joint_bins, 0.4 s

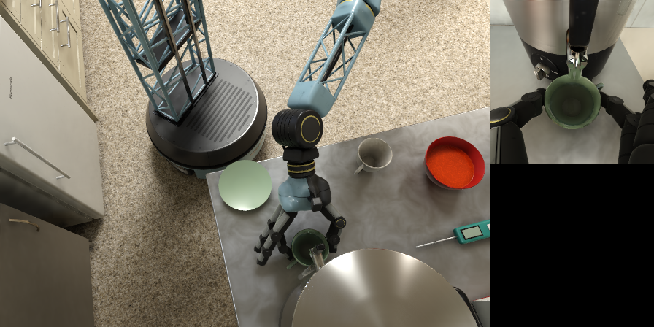R joints -22 105 -77 106 153 43 30, 729 -484 923, 52 -62 -59, -77 -64 1, 73, tips 0 -50 176, 30 114 165, 0 47 178, -30 114 166. Torso joints 669. Camera 697 -660 1749, -23 31 -92, 85 52 -4

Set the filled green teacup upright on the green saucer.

117 125 132 153 131 136 124 98 128 128 128 128 121 133 128 128 128 128 125 131 128
